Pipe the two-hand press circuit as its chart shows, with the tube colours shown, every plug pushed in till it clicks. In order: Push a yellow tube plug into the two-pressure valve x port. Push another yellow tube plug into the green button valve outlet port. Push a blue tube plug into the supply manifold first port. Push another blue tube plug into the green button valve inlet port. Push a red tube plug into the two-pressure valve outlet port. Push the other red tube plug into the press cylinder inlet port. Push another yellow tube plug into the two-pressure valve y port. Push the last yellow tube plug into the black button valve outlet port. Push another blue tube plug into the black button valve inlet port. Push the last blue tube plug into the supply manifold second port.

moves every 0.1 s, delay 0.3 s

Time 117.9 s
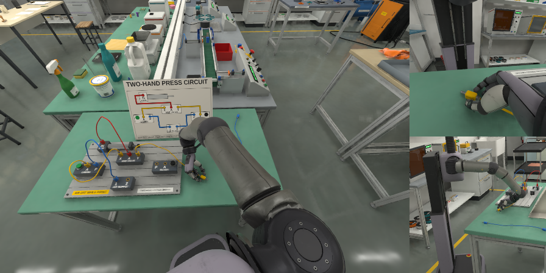C552 R493667319562570464450500414010t513524604i513556605m505536562r492534555e503585314

Rt499504500i500496500
Rt499505500i500496500
Rt499501500i500498500
R501495499501500501500t500508497i501493498m500500499
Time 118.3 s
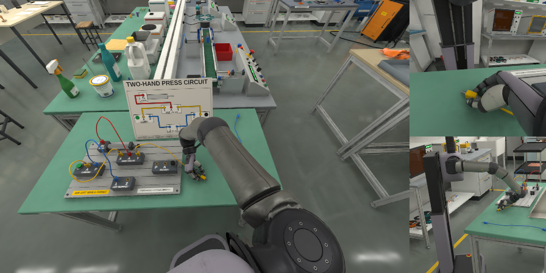C552 R493667319562570464450500414005t513527605i513552605m505536562r492534555e503585314

R502488499503502503500t501518493i503484493m500500497r500500498
R504481500506505506500t502522490i504479490
R504476500509509509500t501514495i502487495m500500497r500500497
R503475499512512511500t500510497i501490497m500500497e522446504
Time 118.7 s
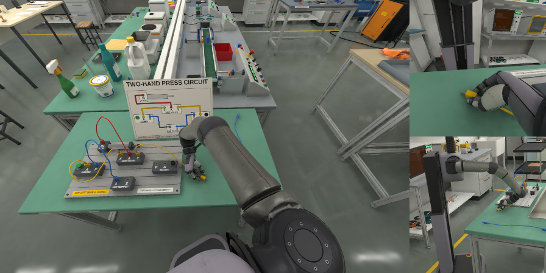C552 R493666319561571465449501414002t513529604i513551605m505536561r492534555e503582314

R501476500514513512500t501510497r500500498
R499478500515513511500m500500497r500500498
R496479501516513510500r500500498
R494480502516514509500
